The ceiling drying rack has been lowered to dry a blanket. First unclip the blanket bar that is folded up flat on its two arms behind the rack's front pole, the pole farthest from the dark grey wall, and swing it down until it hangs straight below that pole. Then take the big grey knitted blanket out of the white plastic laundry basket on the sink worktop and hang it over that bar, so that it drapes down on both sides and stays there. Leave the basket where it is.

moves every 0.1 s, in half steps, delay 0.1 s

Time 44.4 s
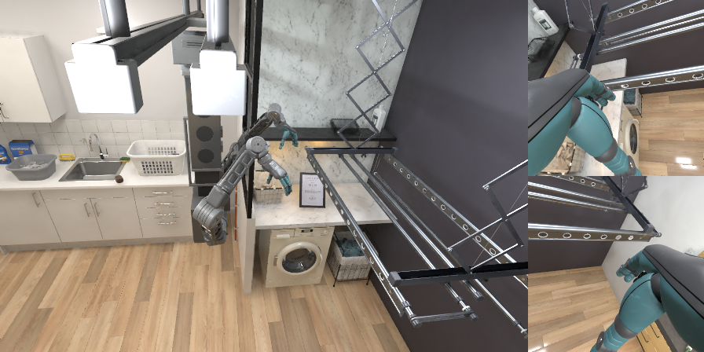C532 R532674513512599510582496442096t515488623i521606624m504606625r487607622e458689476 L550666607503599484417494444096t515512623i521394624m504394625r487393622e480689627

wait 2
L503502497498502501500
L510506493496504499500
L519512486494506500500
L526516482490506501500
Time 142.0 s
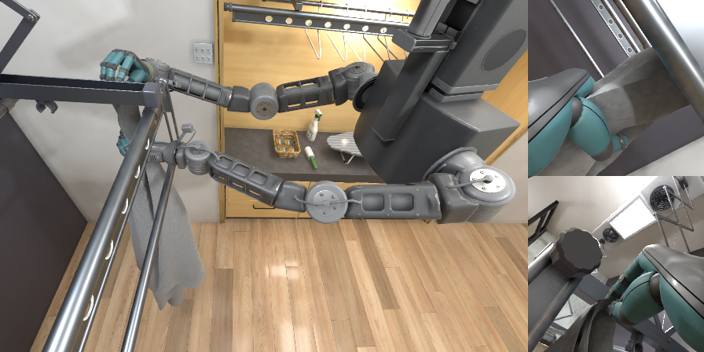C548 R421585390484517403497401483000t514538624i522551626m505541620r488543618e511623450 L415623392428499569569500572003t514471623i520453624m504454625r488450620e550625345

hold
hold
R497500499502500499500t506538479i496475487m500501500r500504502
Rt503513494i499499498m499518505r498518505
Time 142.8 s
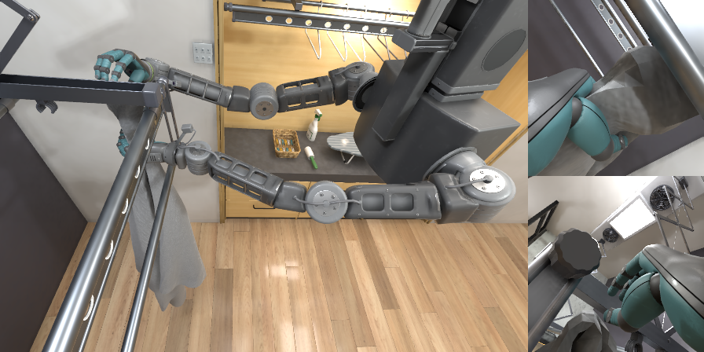C548 R421585391484517403497401483038t515522625i522575627m502576626r485575624e511623450 L415623392428499569569500572003t514471623i520453624m504454625r488450620e550625345

Rt500495499i499503499
hold
R500498506t500489500i500510500m500512500r500513500
R501498519504500500500t500484499i500514500m500517501r500517500
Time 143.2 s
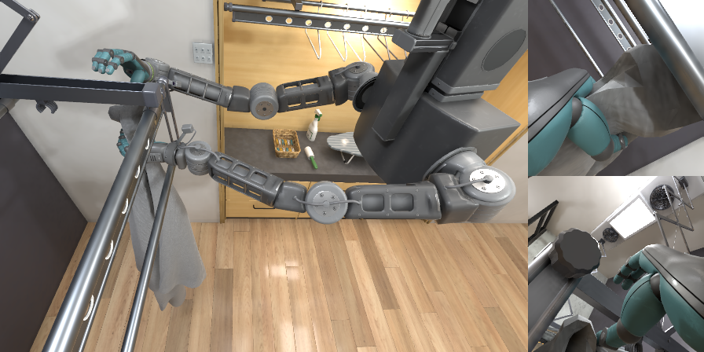C548 R421585391484517403497401483071t515504624i521590625m504589625r487589622e511623450 L415623392428499569569500572003t514471623i521453624m504454625r488450620e550625345

R504496539506500500500m500514500
R505492558508500499500t501492498i500506499r500506499
R506490573508504499500 L498492494
R504488580508506499500t500499500 L505490479497498499500
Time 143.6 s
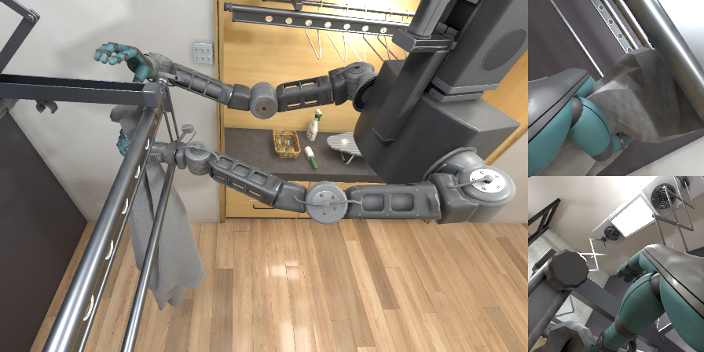C548 R422585398484521403496402480096t515488623i521605625m504606625r487606622e511625454 L415623392428499569569500572003t514471623i521453624m504454625r488450620e550625345

R506492585508508499500t500501500 L517488460496496500500e504516426
R507492593507512497500 L530488442496494500500e508512395
R507496600507518497500 L541488431496492500500e516516387
R511498605509522496500 L549482431496492500500e528534404
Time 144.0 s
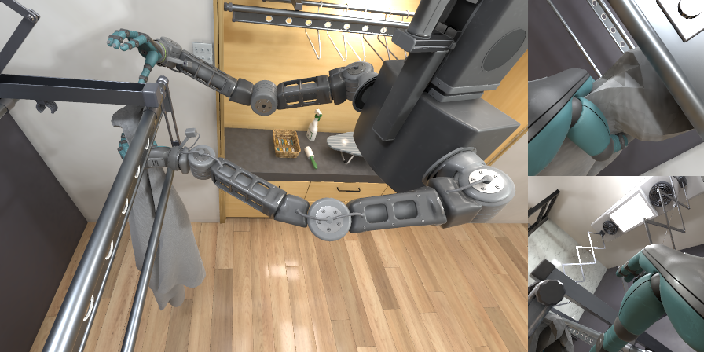C548 R423584415478527406494404474096t515488623i521605625m504606625r487607621e513629464 L419621385426499567567501574003t514471623i521453624m504453625r488450620e552629333

R515504603511526496500 L557482436496492500500e541550421
R522508599511532496500 L564478438496492500500e545546426
R528514586512536493500 L570480442496492500500e547534425
R534518573512536493500 L575480444496494500500e549528424
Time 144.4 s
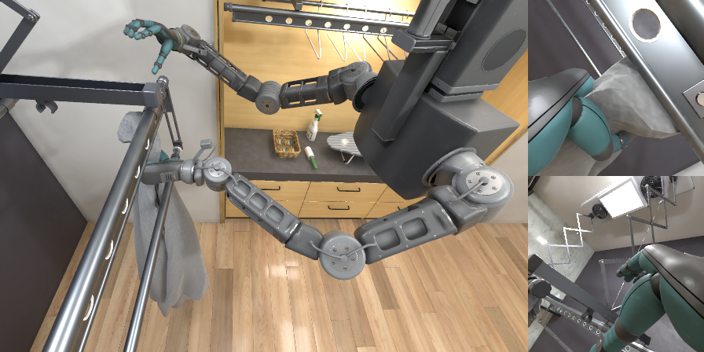C548 R426585436462534414486406469096t515488623i521605625m504606625r487607621e520637479 L430620371422499562562503578003t514471623i521453624m504453625r488450621e559638316

R538522561514536493500 L579474449496494501500e557540440
R543528552514536491500 L584468449497494503500e561544452
R552534547511536489500 L582460452498494505500e560532450
R562542539511536489500 L578462452498496505500e556516443
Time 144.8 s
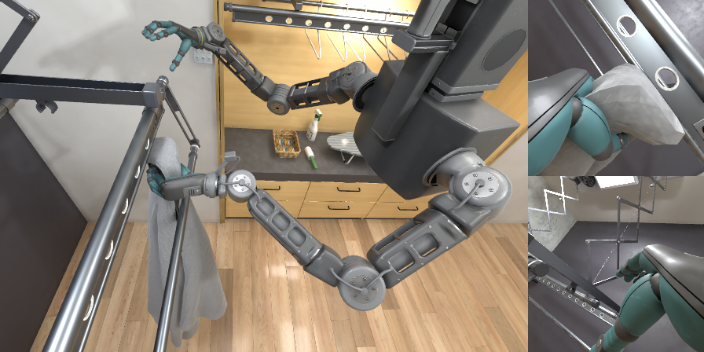C548 R432589449446544428473410466096t515488623i521605625m504606625r487607621e534646494 L443620360419500559559503581003t514471623i521452624m504453625r488450621e571648304

R571552529512534487500 L577468454498498505500e556508438
R579558524512534487500 L578476456498498505500e559506442
R585566517510534486500 L578470456498498505500e560502443
R588572512510532486500e601554496 L576464457498500505500e560508454
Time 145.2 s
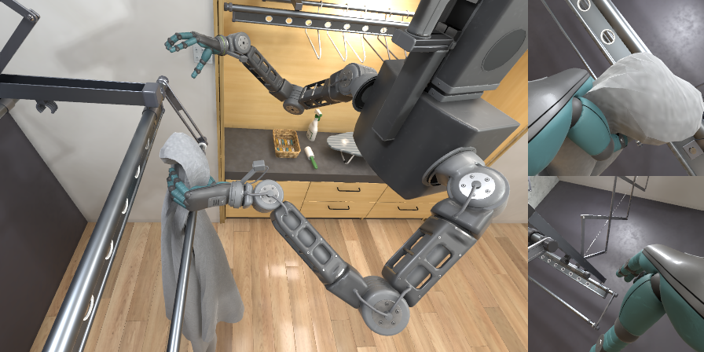C548 R447600458433555450456417468096t515488623i521605625m504606625r487607621e554654506 L461614349418496557557508582003t514470623i521453624m504453625r488448621e583651293

R583580505509530484500e593558476 L571454456498502507500e558506461
R577586499509528484500 L567444458498504507500e552494455
R567594490508524486500 L561436458497506510500e544476447
R552600480508518486500 L554428461497506510500e537466445
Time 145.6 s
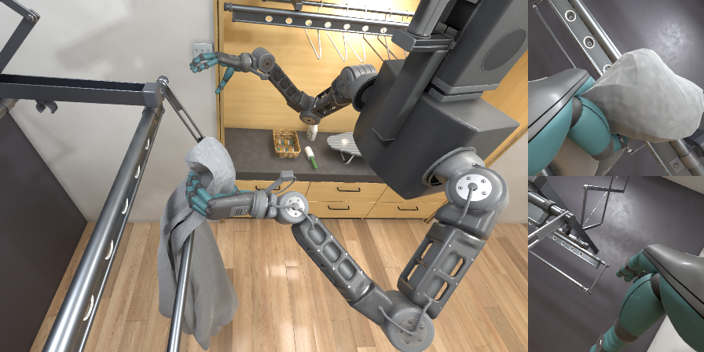C548 R463616460430564469441424474096t515488623i521605625m504606625r487607621e574665503 L474606340420489558557513581003t514470623i521453624m504453626r488447622e594653286

R541604472506512487500 L548424463497506510500
R530606465505508490500 L546418464495508510500e532472460
R525608463504506492500 L548418463495510510500e533468458
R521608460504506492500 L550416462495510510500e535456451
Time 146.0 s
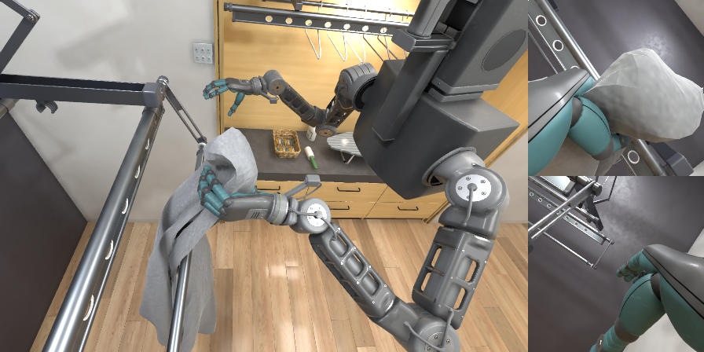C548 R473638456433571478433430478096t515488623i521605625m504606625r487607621e592672493 L483592333424482562559520578003t514470623i521453624m504453626r488447621e601649279

R521608460503506490500 L551412464493510511500e537446445
R521608460501506491500e560500467 L552410463492510514500e542438446
R521608460501506491500e553492487 L554410463492510514500e544442452
R521608460503504490500e544490498 L555408464492512512500e544444458
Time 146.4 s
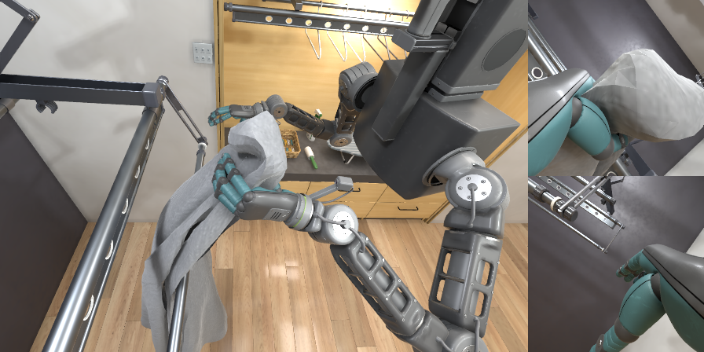C548 R477660448436575483428434480096t515488623i521605625m504606625r487607621e605675483 L493576325430477568562529573003t515471623i521453624m504453625r488448621e607642271

R520596463504504492500e532492499 L559408463492512512500e550440458
R515576471502504495500e521494499 L563412462490512512500e560432456
R510548481e512498498 L569420461490514512500e571432461
R504520492 L575426461488514513500
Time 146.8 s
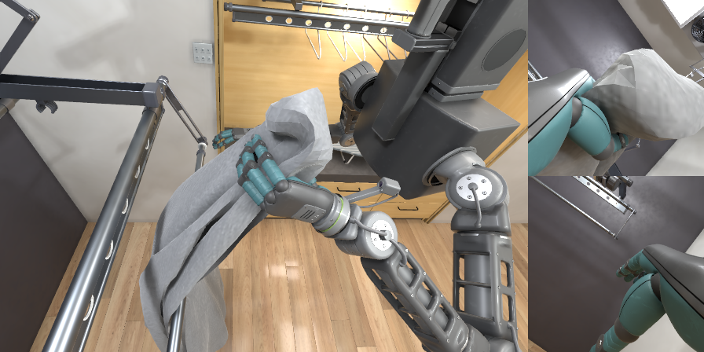C548 R481678442440578486424438481096t515488623i521605625m504606625r487607621e613673482 L503561319437474573563537568003t515471623i521453624m504453625r488449621e616632264

L581434461489514515500
L589444463486514514500
L590460466485514512500
R499500498 L584476473485514512500
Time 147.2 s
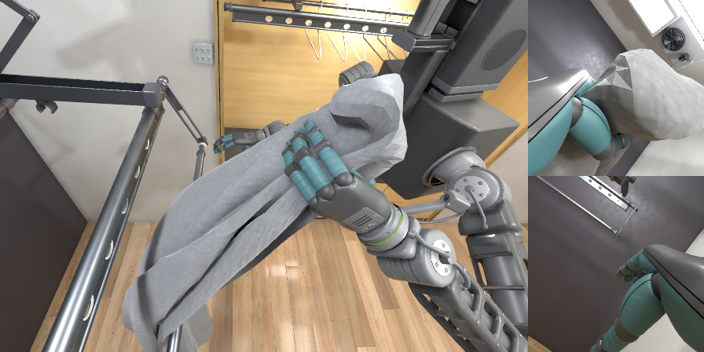C548 R482682441440579486423438481096t515488623i521605625m504606625r487607621e613673482 L518548312447473580564549559003t515471623i521453624m504454625r488450620e630624260

L577490478485514512500
L578506479483512513500
L580522481481512513500
L578540481481512513500
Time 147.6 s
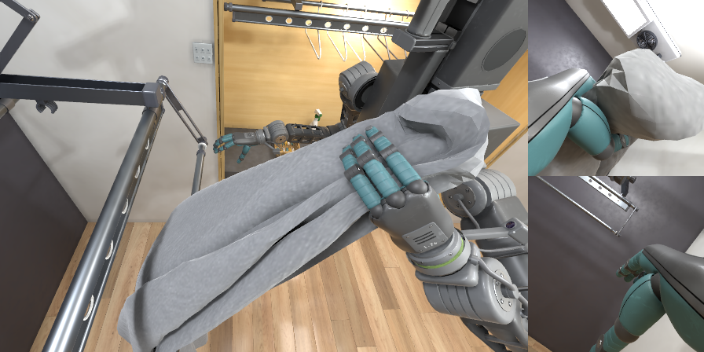C548 R482682441440579486423438481096t515488623i521605625m504606625r487607621e613673482 L537546307458477588563562547003t515471623i521453624m504454625r488451620e645623262

L575554485480510514500i498521488
L573568490480510514500
L567578492480510514500e544564550
L563586491479508512500t505457479
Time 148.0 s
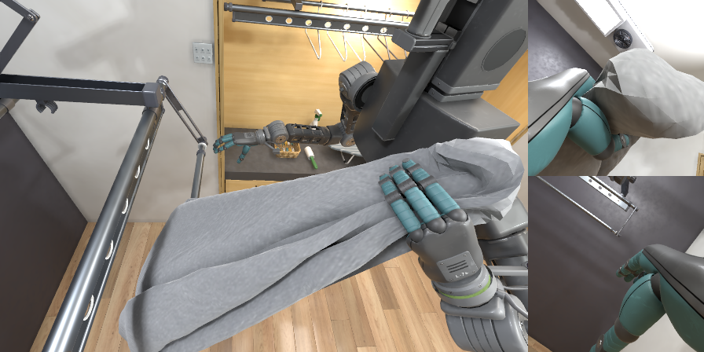C548 R482682441440579486423439481096t515488623i521605625m504606625r487607621e613673482 L552557306467483593558574534003t516471623i520453624m504454625r488451620e656634270

L557590493477508513500i498522488
L553596493477508513500
L547600493479506512500
L541606495481506511500
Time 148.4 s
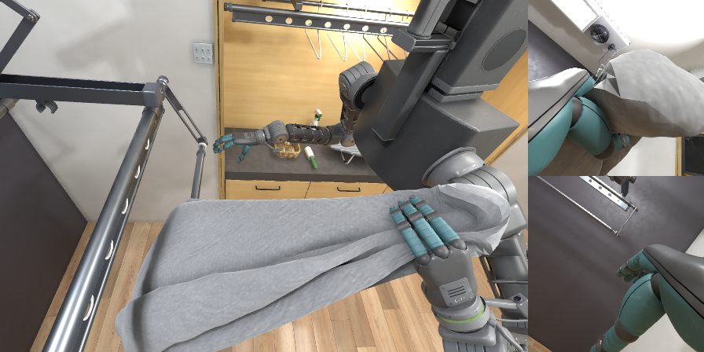C548 R482682441440579486423438481096t515488623i521605625m504606625r487607621e613673482 L563573306473491596552582522003t516471623i520454624m504454625r488451620e662646280

L537608497478506510500
L532612499478506510500
L529612498478504510500e517522539
L523614500479504512500
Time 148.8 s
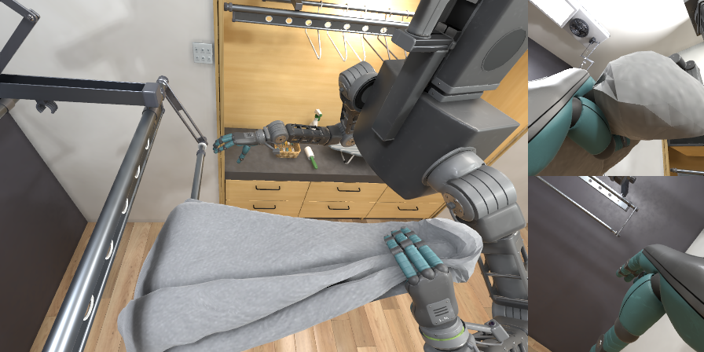C548 R482682440440579486423438481096t515488623i521605625m504606625r487607621e613673482 L571597306478503597544589507002t517471623i521454624m504454625r488451620e667652289

L517616500476504511500
L511616500476504511500
L504616500474504510500i498522487
L497616503474504510500
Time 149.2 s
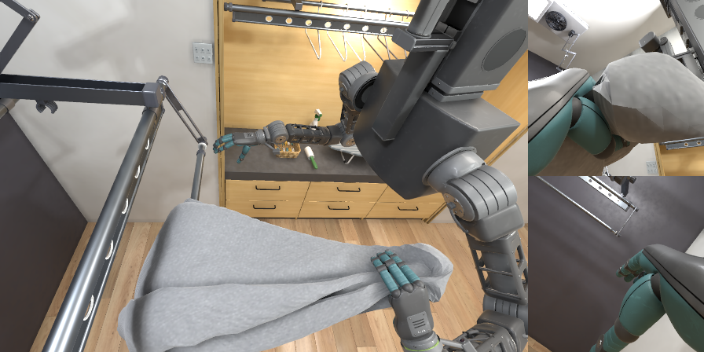C548 R482682440440579486423438481096t515488623i521605625m504606625r487607621e613673482 L574620307480515597536593493002t517471623i521454624m504454625r488451620e668655295

L489616504472504511500e480514499
L484614504472502511500e475518501
L481614505470502511500
L481616507469502509500
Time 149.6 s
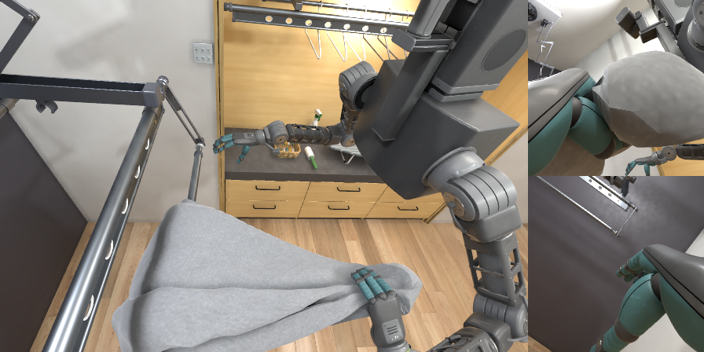C548 R482682441440579486423438481096t515488623i521605625m504606625r487607621e613673482 L571643308480530593527593476002t517471623i520454624m504454625r488451620e663658295

L481616507469502509500
L486606507473500508500
L491584505479500506500e484514508
L498558505486500503500e490512508
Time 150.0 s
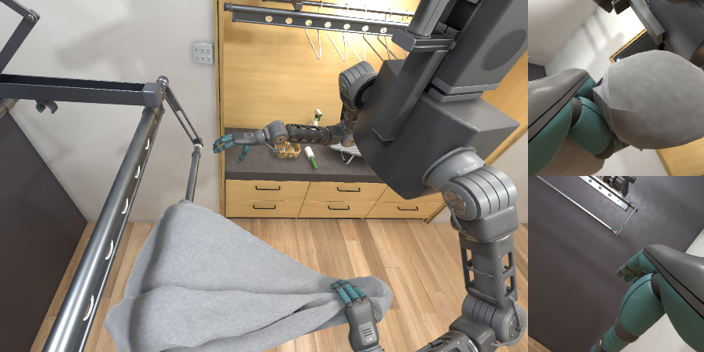C548 R481682440440579486424438481096t515488623i521605625m504606625r487607621e613673482 L566665309478545586518589458002t517471623i520454624m504454625r488451620e658661293

L503532503e500504504
Le504498500
hold
hold
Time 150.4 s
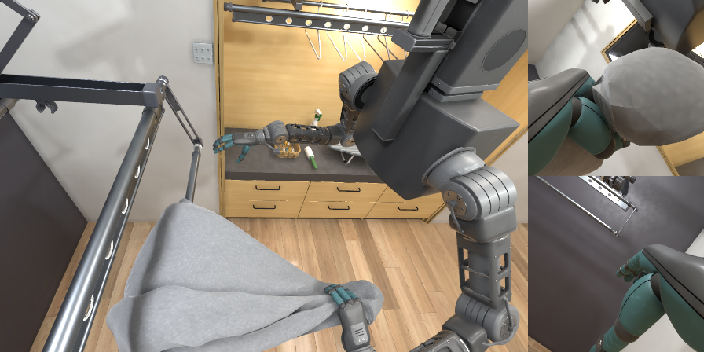C548 R481682440440579486424438481096t515488623i521605625m504606625r487607621e613673482 L565671309476549584515587453002t517471623i520454624m504454625r488450620e656662294

hold
hold
R504504500
R504506500
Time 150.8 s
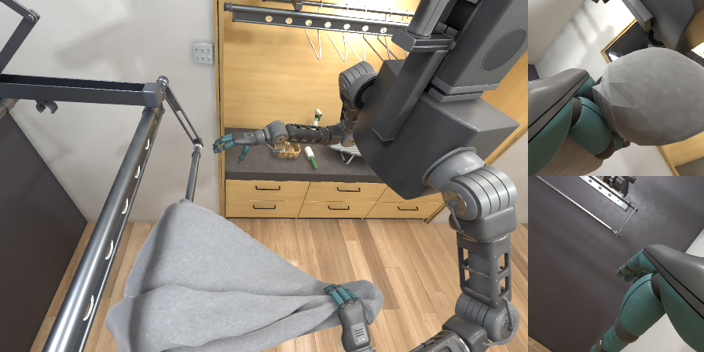C548 R481682440440579486423438481096t515488623i521605625m504606625r487607621e613673482 L565671309476550584515587453002t517471623i520454624m504454625r488450620e656662294

hold
L507508502
hold
hold
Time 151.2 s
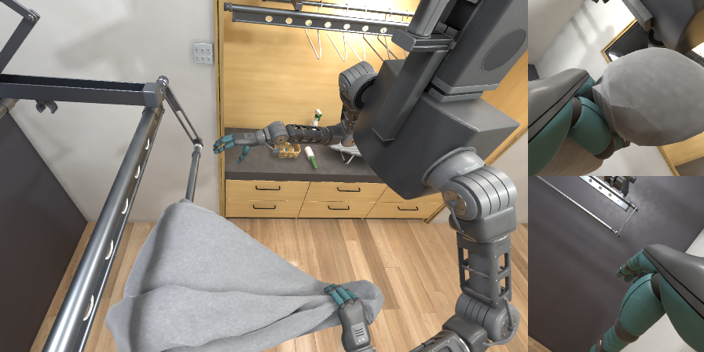C548 R482683441440579486424438481096t515488623i521605625m504606625r487607621e614673482 L565671309476550584515587453002t517471623i520454624m504454625r488450620e656662294

hold
R503500501
hold
hold
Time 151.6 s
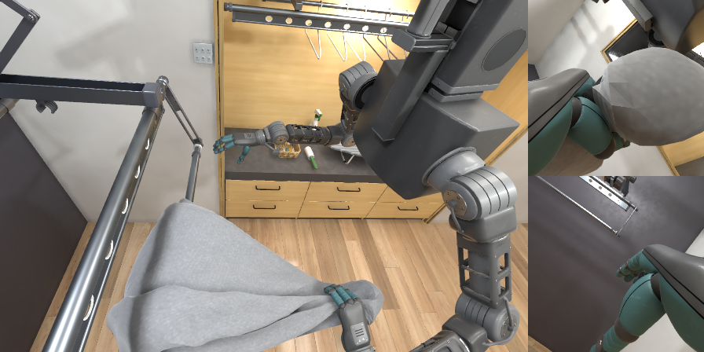C548 R482683441440579486423438481096t515488623i521605625m504606625r487607621e614673482 L565671309476550584515587453002t517471623i520454624m504454625r488450620e656662294

hold
hold
hold
hold
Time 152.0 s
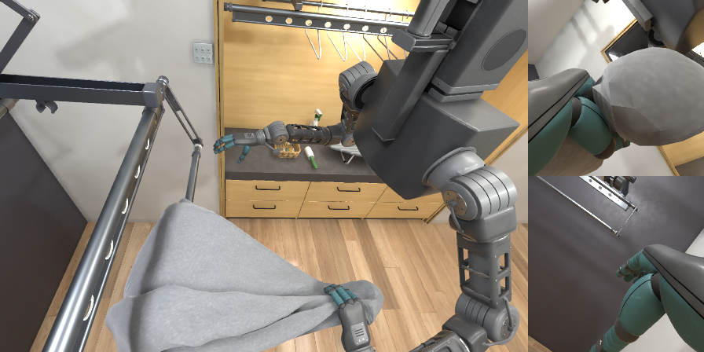C548 R482683441440579486423438481096t515488623i521605625m504606625r487607621e614673482 L565671309476550584515587453002t517471623i520454624m504454625r488450620e656662294

hold
hold
hold
hold
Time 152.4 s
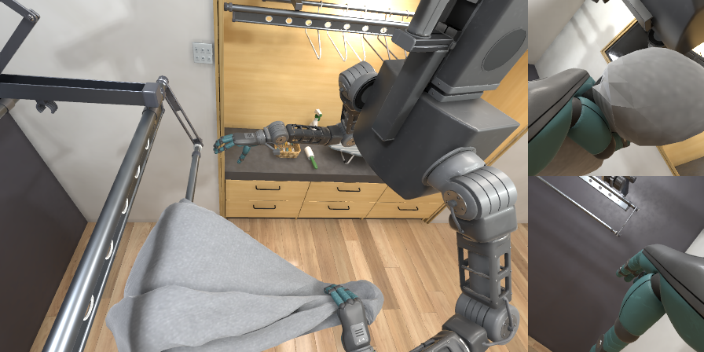C548 R482683441440579486423438481096t515488623i521605625m504606625r487607621e614673482 L565671309476550584515587453002t517471623i520454624m504454625r488450620e656662294

hold
hold
hold
hold
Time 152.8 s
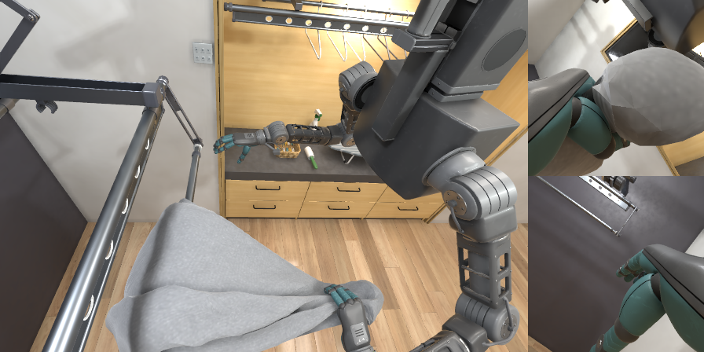C548 R482683441440579486424438481096t515488623i521605625m504606625r487607621e614673482 L565671309476550584515587453002t517471623i520454624m504454625r488450620e656662294

hold
hold
hold
hold
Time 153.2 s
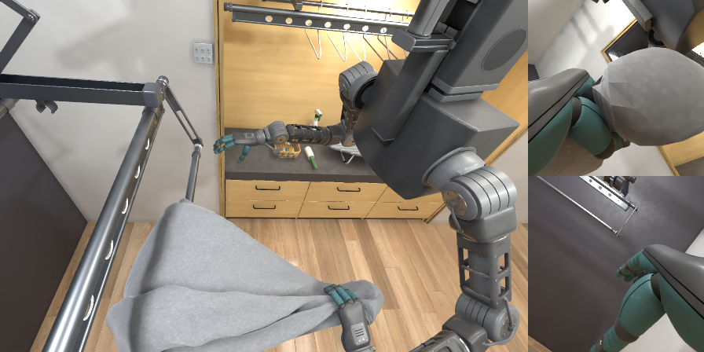C548 R482683441440579486423438481096t515488623i521605625m504606625r487607621e614673482 L565671309476550584515587453002t517471623i520454624m504454625r488450620e656662294

hold
hold
hold
hold
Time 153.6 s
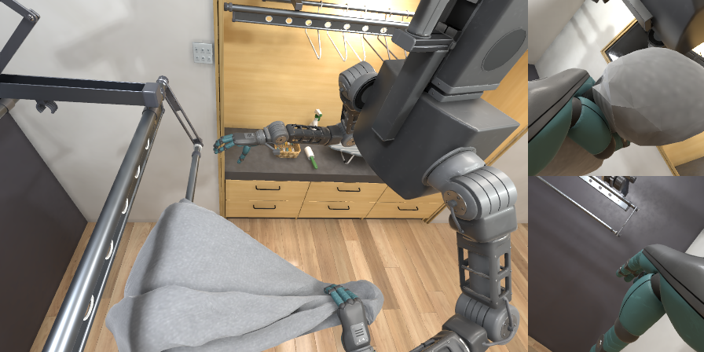C548 R482683441440579486423438481096t515488623i521605625m504606625r487607621e614673482 L565671309476550584515587453002t517471623i520454624m504454625r488450620e656662294

hold
L507512502
L499524503496496495500
L489542504491494493500
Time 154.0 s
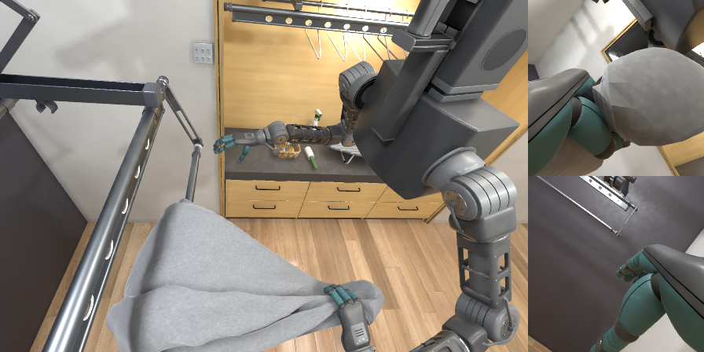C548 R482683441440579486423438481096t515488623i521605625m504606625r487607621e614673482 L565672309476550584515587453002t517471623i520454624m504454625r488450620e656662294

L475564507486490490500
L465582509483486489500
L460592508483484489500
L460594508483484489500
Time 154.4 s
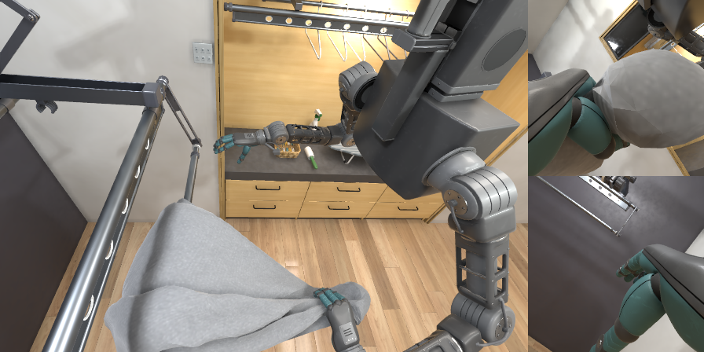C548 R482683441440579486424438481096t515488623i521605625m504606625r487607621e614673482 L560680309474556579520583448002t517471623i520454624m504454625r488450620e653664294

L461594510481484488500t504456478e477520517
L462594512481484488500e477520519
L459594511482482485500
L459592509482482485500
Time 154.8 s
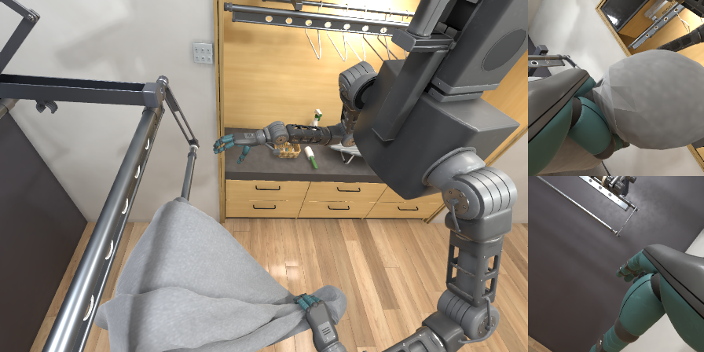C548 R482683441440579486424438481096t515488623i521605625m504606625r487607621e614673482 L548698310468566568529575441002t517471623i520454624m504454625r488449620e647667297

L457590512482482485500
L456588512484482485500
L454586513485480484500r501504498
L451582512487478483500
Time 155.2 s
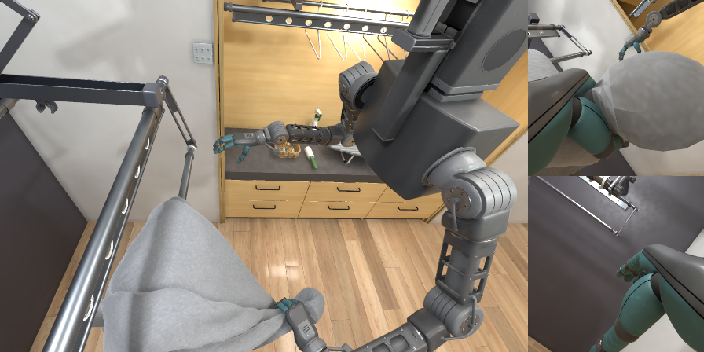C548 R482683441440579486424438481096t515488623i521605625m504606625r487607621e614673482 L536713310464575556539567437003t516471623i520454624m504453625r488448621e640670299

L449580513489478483500
L449576513489478483500r500504498
L447570513489478483500
L447564511492478484500e450514527
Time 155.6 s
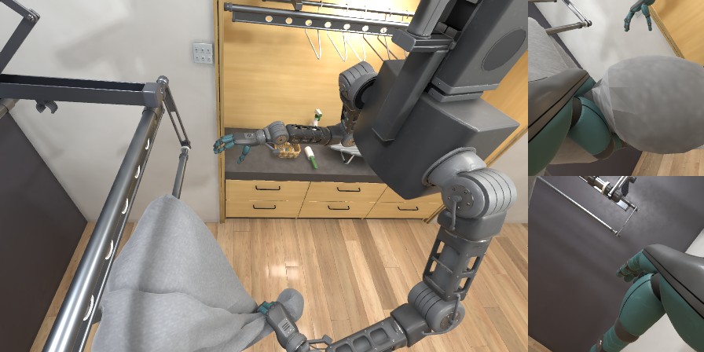C548 R482683441440579486424438481096t515488623i521605625m504606625r487607621e614673482 L524726311461580545551559438002t515471623i520454624m504453625r488447621e631673302

L444560510493480486500e445512529
L447558511493480486500e445508525
R502502499 L448554511494480485500e448504520
L451552512497478486500e449504519
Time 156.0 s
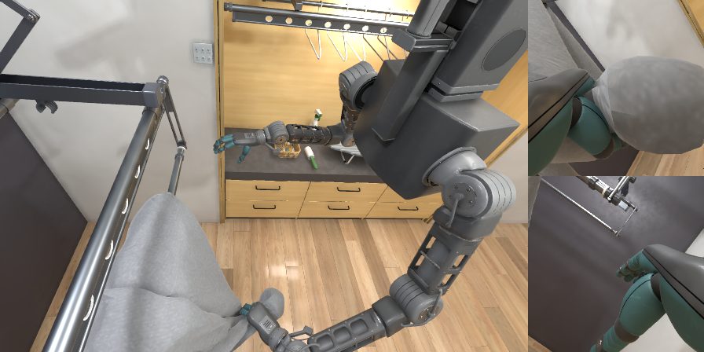C548 R482683441440579486424438481096t515488623i521605625m504606625r487607621e614673482 L510735311460585535561553442002t515471623i520454624m504453625r488446620e620675307

L451550512497480486500r500503499e448502520
L453548511495480487500e445498518
L459542511496484489500e451496516
L471532509498486490500e461496510
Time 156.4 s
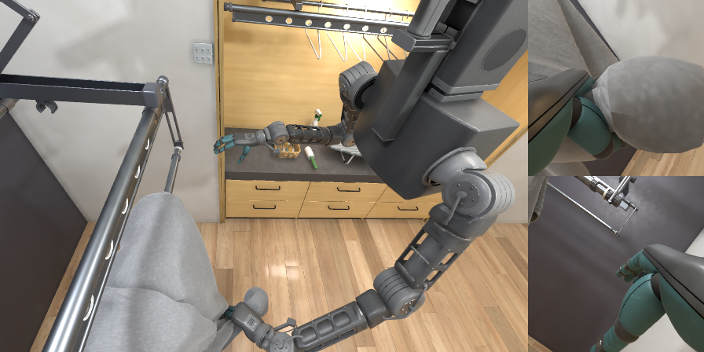C548 R482683441440579486423438481096t515488623i521605625m504606625r487607621e614673482 L500741312459587529569550448002t515471623i520454624m504453625r488446620e609674311

L488522507e477498507
Le488498502
hold
hold
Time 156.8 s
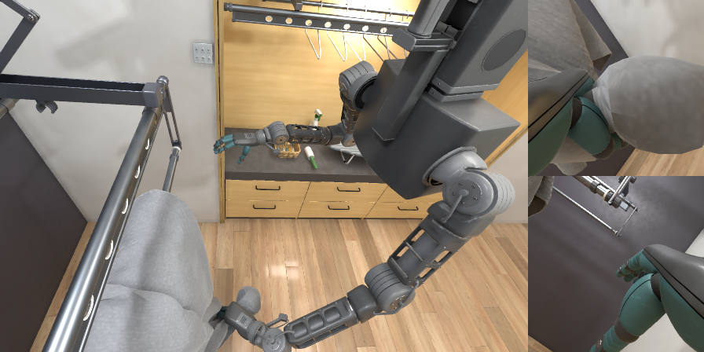C548 R482683441440579486423438481096t515488623i521605625m504606625r487607621e614673482 L494745313460588525574547452002t515471623i520454624m504453625r488446621e604673313

L503504501r500504498
hold
hold
hold
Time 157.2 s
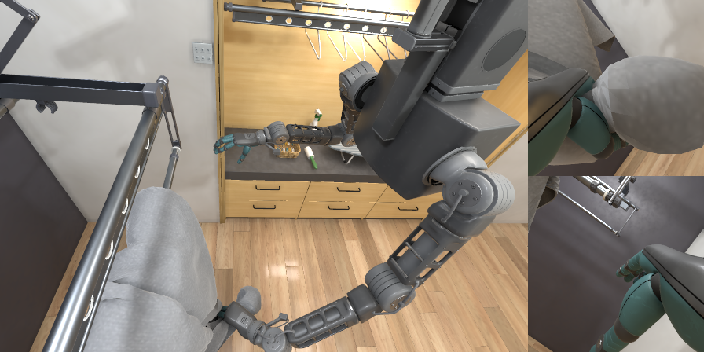C548 R482683441440579486423438481096t515488623i521605625m504606625r487607621e614673482 L495746313461588525575547453002t515470623i520454624m504453625r488447620e604673313

hold
hold
hold
hold
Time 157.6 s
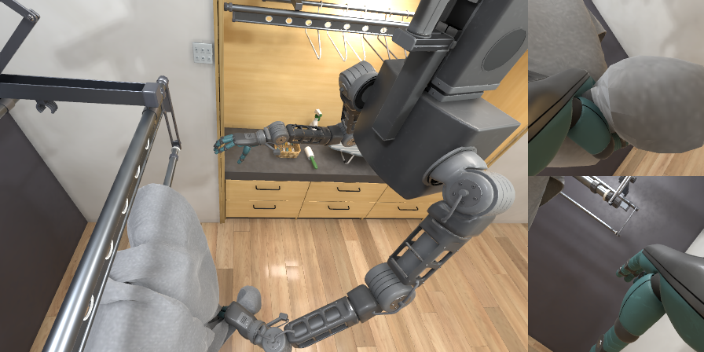C548 R482683441440579486423438481096t515488623i521605625m504606625r487607621e614673482 L495746313461589526575546453002t515470623i520454624m504453625r488447620e604673313

hold
hold
hold
hold
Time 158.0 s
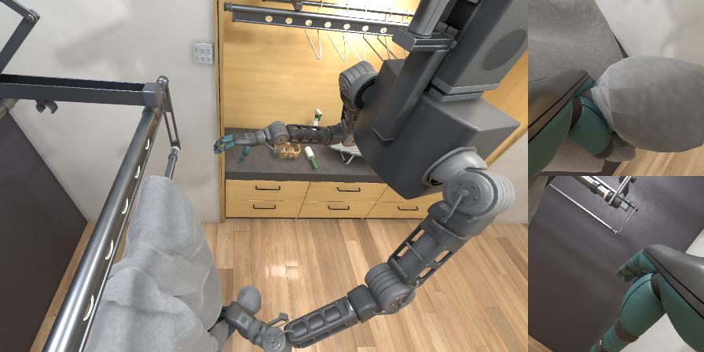C548 R482683441440579486423438481096t515488623i521605625m504606625r487607621e614673482 L495746313462589526575546453002t515470623i520454624m504453625r488448620e604673313

Li498522487r500501500
hold
Lr500501500
Lr500502499
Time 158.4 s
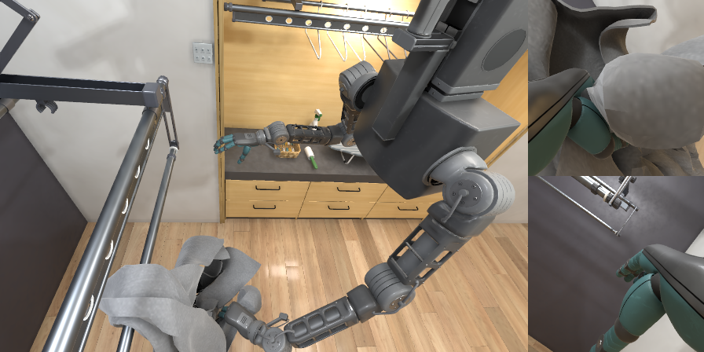C548 R482683441440579486423438481096t515488623i521605625m504606625r487607621e614673482 L495747313462589526576546453002t516470623i520454624m504454625r488449620e604673313

hold
hold
Lr501504499
Lr501503499
